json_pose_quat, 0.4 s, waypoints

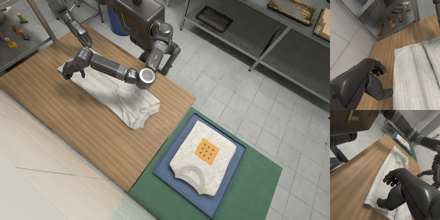R 351 -182 100, 0 4 -100, -7 100 4, 51, tips 15 14 124, 21 80 125, 4 80 125, -12 81 122, -27 83 109. L 559 -8 106, 1 -3 -100, -53 85 -3, 52, tips 15 -13 124, 21 -80 126, 4 -80 125, -12 -81 122, -28 -83 109. Base. Camera 744 679 945, -39 -18 -91, -63 77 11
{"right": {"position": [0.351, -0.182, 0.100], "rotation": [0.001, 0.033, -0.999, -0.020], "gripper": 0.051, "thumb": [0.015, 0.014, 0.124], "index": [0.021, 0.080, 0.125], "middle": [0.004, 0.080, 0.125], "ring": [-0.012, 0.081, 0.122], "little": [-0.027, 0.083, 0.109]}, "left": {"position": [0.559, -0.008, 0.106], "rotation": [0.003, -0.276, 0.961, -0.014], "gripper": 0.052, "thumb": [0.015, -0.013, 0.124], "index": [0.021, -0.080, 0.126], "middle": [0.004, -0.080, 0.125], "ring": [-0.012, -0.081, 0.122], "little": [-0.028, -0.083, 0.109]}, "base": [0.000, 0.000, 0.000]}

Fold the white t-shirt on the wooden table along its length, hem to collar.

{"right": {"position": [0.351, -0.182, 0.081], "rotation": [0.003, 0.032, -0.999, -0.014], "gripper": 0.052, "thumb": [0.015, 0.013, 0.124], "ring": [-0.013, 0.081, 0.122]}, "left": {"position": [0.573, -0.144, 0.089], "rotation": [0.000, -0.081, 0.997, -0.019], "gripper": 0.051, "thumb": [0.015, -0.013, 0.125], "middle": [0.004, -0.080, 0.126], "ring": [-0.013, -0.081, 0.122], "little": [-0.028, -0.082, 0.110]}}
